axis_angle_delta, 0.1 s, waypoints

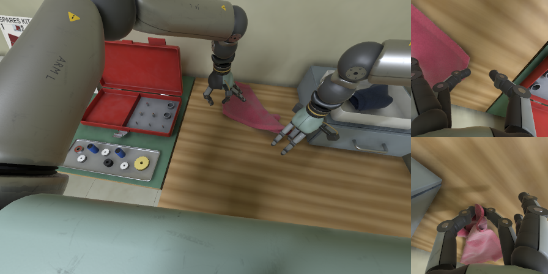R 477 -284 72, 0 0 -100, -67 74 0, 0, tips 0 -15 146, 23 77 145, 0 3 147, -23 77 145. L 609 7 92, -1 1 -100, -30 95 2, 34, tips 0 28 145, 23 -103 129, 0 -24 147, -23 -103 129. Base. Camera 124 6 585, 52 6 -85, 11 -99 0

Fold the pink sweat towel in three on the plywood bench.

right position: 0.0 0.0 0.0; gripper: 0.0; thumb: 0.0 3.6 -2.3; index: 0.0 0.0 0.0; middle: 0.0 -4.5 -3.8; ring: 0.0 0.0 0.0
left position: 1.8 -2.1 -0.6; rotation: -0.20 -0.27 -0.94 1.5; gripper: 3.4; thumb: 0.0 -0.2 0.0; index: 0.0 0.0 0.1; middle: 0.0 -0.1 0.0; ring: 0.0 0.0 0.1
base: 0.0 0.0 0.0
